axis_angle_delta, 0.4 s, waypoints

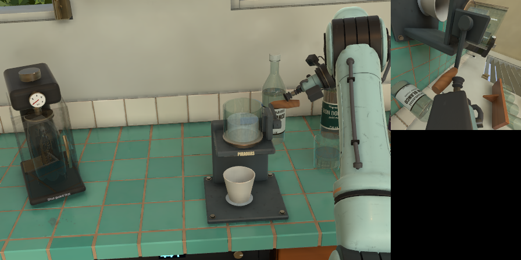R 299 -726 242, 89 1 -46, 40 48 78, 40. Camera 456 412 738, 6 -89 -46, -100 -4 -5

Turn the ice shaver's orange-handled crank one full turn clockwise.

position: -0.4 -0.1 -6.9; rotation: 0.63 0.23 -0.75 31.4
